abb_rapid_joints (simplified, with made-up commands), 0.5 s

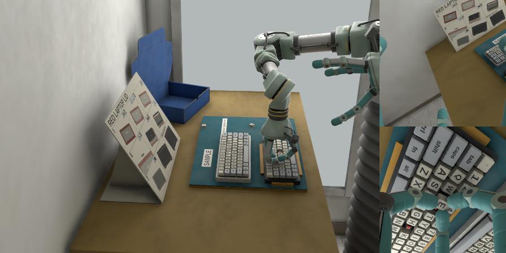R joints 76 52 -92 119 -135 100 -110, 413 -237 48, 0 0 -100, 85 -52 0, 14, tips 0 -15 132, 14 7 133, -13 7 133. L joints 95 47 -71 138 -147 71 -46, 484 41 402, 68 -63 -37, -67 -74 5, 142, tips 0 82 147, 71 -41 147, -71 -41 147. Torso joints 386. Camera 1205 839 802, -38 -82 -43, -90 43 -2
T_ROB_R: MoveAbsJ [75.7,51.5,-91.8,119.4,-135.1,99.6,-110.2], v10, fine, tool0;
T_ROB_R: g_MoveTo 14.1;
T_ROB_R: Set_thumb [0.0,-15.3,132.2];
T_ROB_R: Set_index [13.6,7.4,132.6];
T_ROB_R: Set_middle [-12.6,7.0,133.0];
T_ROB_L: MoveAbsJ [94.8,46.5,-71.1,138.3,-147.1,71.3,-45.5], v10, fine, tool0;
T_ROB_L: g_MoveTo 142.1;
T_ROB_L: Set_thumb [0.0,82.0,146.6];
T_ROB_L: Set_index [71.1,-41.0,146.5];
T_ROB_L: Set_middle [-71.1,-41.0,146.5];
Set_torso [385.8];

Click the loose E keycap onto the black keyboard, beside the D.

T_ROB_R: MoveAbsJ [74.8,51.3,-92.1,118.7,-135.5,98.6,-110.1], v20, fine, tool0;
T_ROB_R: g_MoveTo 0.0;
T_ROB_R: Set_thumb [0.0,-13.3,131.2];
T_ROB_R: Set_index [9.6,5.4,130.6];
T_ROB_R: Set_middle [-8.6,5.0,130.0];
